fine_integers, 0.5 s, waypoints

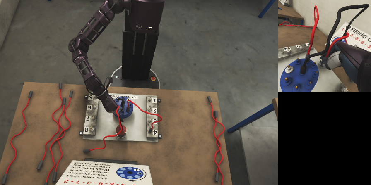R 559 -131 1007, -8 35 -93, 86 49 11, 7, tips 11 31 104, 18 49 107, -1 53 108, -8 34 55, -18 33 50. Base. Camera 981 -97 2069, -44 7 -90, -1 100 8
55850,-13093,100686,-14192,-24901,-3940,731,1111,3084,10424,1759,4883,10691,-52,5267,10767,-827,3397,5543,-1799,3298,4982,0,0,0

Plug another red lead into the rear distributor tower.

55124,-10614,97986,-13980,-24917,-4469,0,1042,5231,9500,1697,4231,10507,280,3915,10217,-830,3409,5481,-1781,3299,4993,11,-22,0
